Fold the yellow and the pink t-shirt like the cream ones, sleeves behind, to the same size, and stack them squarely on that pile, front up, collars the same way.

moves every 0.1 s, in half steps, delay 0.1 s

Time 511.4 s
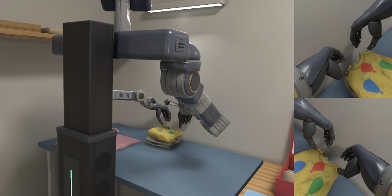C509 R554594606495594532526470592036t515522624i521572625m504572625r487573621l472574609e572562489 L532595622533594504420530448035t515478625i521428625m504428625r488427622l472425609e423551574

R498468460494492498500 L472468498502500508500
R494472448492492498500 L462470496500500508500
R492476438492492498500 L456474496500500508500
R490482436492492498500 L450478496500500508500
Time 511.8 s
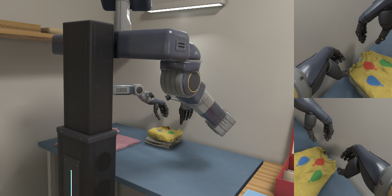C509 R553588597495596527520474595036t515522624i521572625m504572625r487573621l472574609e577562484 L525589622527596505419526448035t515478625i521428625m504428625r488427622l472425609e417547574

R490486436492492496500 L448482494500500508500
R488492440494492496500 L450488494500500508500
R488498446494492498500e514506472 L454492494500498508500
R486500448494490498500 L456496492502496506500e470488488
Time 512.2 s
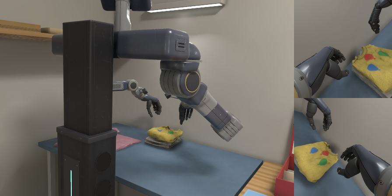C509 R551585582496598521512479597036t515522624i521572625m504572625r487573621l472574609e580564476 L512585621521598505417520447035t515478625i521428625m504428625r488427622l472425609e410545571

R486498448496490496500 L456500490502496506500
R484498448496492496500 L456498490500494506500
R484500446494492498500 L456498490500494506500
R482502446494490498500 L456500488502496506500
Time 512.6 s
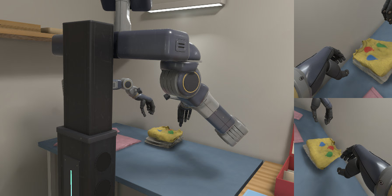C509 R547585570498598518505482598036t515522624i521572625m504572625r487573621l472574609e582567469 L502585620516598507419517444035t515478625i521428625m504428625r488427622l472425609e402543567

R482502450496492496500 L458502488502496506500
R482502454496492496500e506504476 L462502488500494506500
R484502460496494498500 L466502488500494504500
R488502468498496498500 L474502490
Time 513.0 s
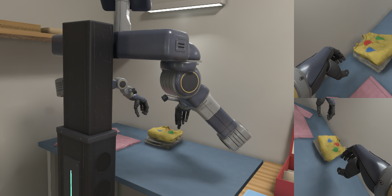C509 R544586561499599515499485599036t515522624i521572625m504572625r487573621l472574609e582568464 L494586618512599508420515441035t515478625i521428625m504428625r488427622l472425609e397543562

R492502478498496500500 L484502492500498502500
R496502488 L492500496
L498498498500500502500
L500498498
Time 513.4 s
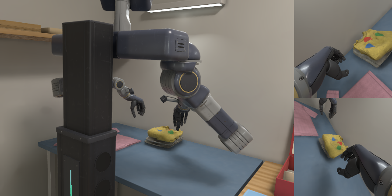C509 R542587557499599514497486599036t515522624i521572625m504572625r487573621l472574609e582569462 L491587617511599508421514440035t515478625i521428625m504428625r488427622l472425609e395543560

hold
B500500501
B497500508
B492501520
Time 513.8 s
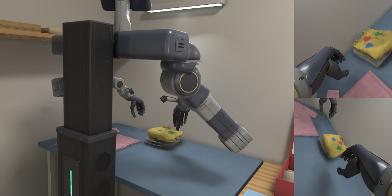C509 R541587558499599514496486599036t515522624i521572625m504572625r487573621l472574609e582569463 L489587617510599508421513440035t515478625i521428625m504428625r488427622l472425609e394543560

B487502534
B482503547
B478503558
B476503565
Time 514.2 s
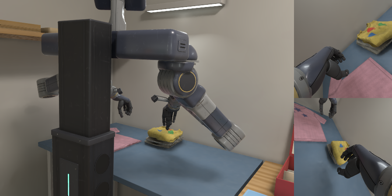C509 R522587561497599514483486597036t515522624i521572625m504572625r487573621l472574609e575569472 L462587612509599510430513429035t515478625i521428625m504428625r488427622l472425609e376543542

B475503569
B474502571
B474502569
B476503564
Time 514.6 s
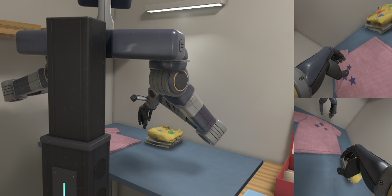C509 R488587559494599513460486590036t515522624i521572625m504572625r487573621l472574609e563569485 L418587595507599512450514415035t515478625i521428625m504428625r488427622l472425609e353543510

B479503556
B483502546
B488501534
B493501521
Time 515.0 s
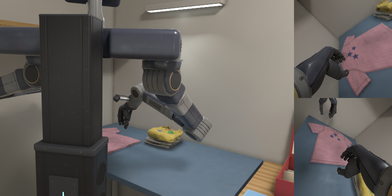C509 R471586555493599512449486585036t515522624i521572625m504572625r487573621l472574609e553569492 L397586582505599513460514409035t515478625i521428625m504428625r488427622l472425609e342543486

hold
hold
hold
hold
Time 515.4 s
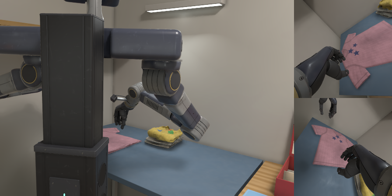C509 R470587556492599512448486584036t515522624i521572625m504572625r487573621l472574609e552569493 L396587581505599512461513409035t515478625i521428625m504428625r488427622l472425609e341543484

R500496494
hold
hold
hold
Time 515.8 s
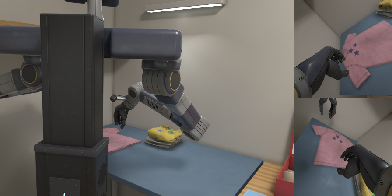C509 R470586555492599512448486584036t515522624i521572625m504572625r487573621l472574609e552569493 L395587581505599513462514409035t515478625i521428625m504428625r488427622l472425609e341543484

R506500506t500499500i500501500m500501500r500501500l500502500 L512498494500498500500t500501500i500499500m500499500
R510498516 L522498490500494500500r500499500l500499500
R514498526498498500500l500501500 L534500484498492500500i500499500m500499500
R516500534498496498500 L544500480498488500500i500499500
